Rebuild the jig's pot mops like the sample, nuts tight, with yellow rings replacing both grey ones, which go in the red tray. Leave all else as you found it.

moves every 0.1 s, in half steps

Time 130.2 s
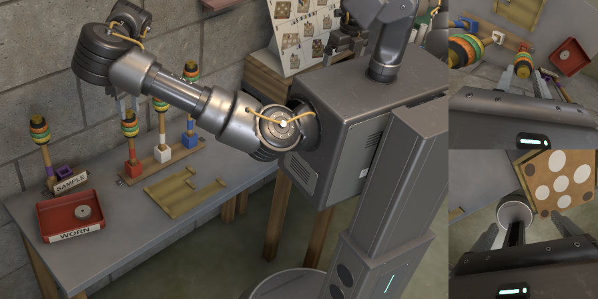C543 R599703567500600500588500548110e652599578 L446720524500600499442499418039e446635466

hold
hold
L499500498500502500461
hold
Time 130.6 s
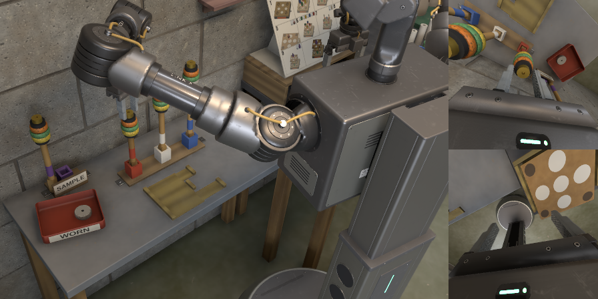C543 R599703567500600500588500548110e652599578 L445720524500600499448499414039e446636465

hold
hold
hold
hold
L502500499500524500500
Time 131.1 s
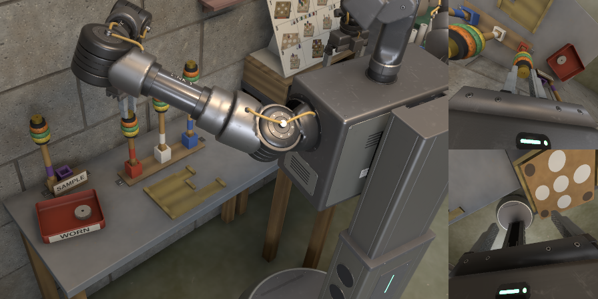C543 R599703567500600500588500548110e652599578 L445720524500600499448499415024e446636465

L503500501500568500500
L500500500500604500500e504488498
L500500500499618498500
L500500500499620498500
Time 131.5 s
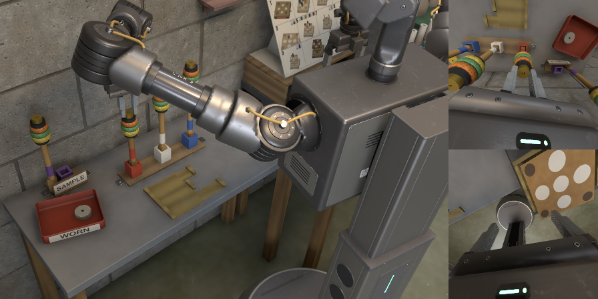C543 R599703567500600500588500548110e652599578 L445720524499600500409499459024e446634465

L502500499500622500500e504490500
L502500499500620500500
L502500499499622498500e508484503
L500500500497620499500
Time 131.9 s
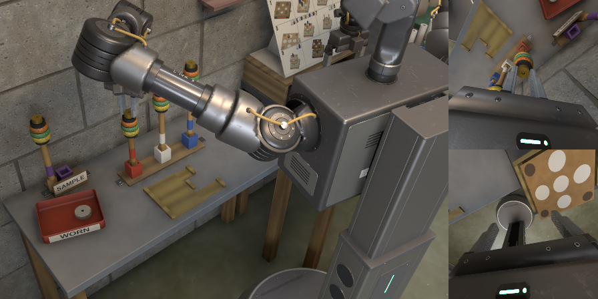C543 R599703567500600500588500548110e652599578 L446720524499600501409499541024e447632465

L500500500497622499500e501498502
L500500500500622500500
L500500500500620500500
L502500499500620500500
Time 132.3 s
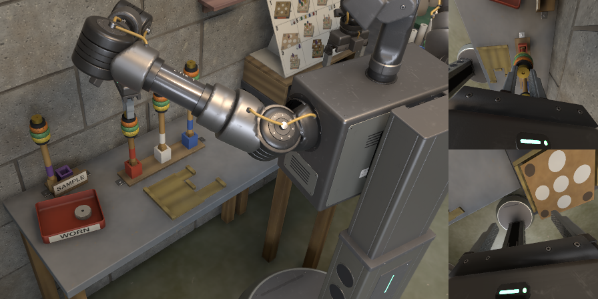C543 R599703567500600500588500548110e652599578 L445720524500600501469499595024e447631465

L502498499498622501500e498504501
L502498499498622501500
L500500500497620499500
L499500498498622501500
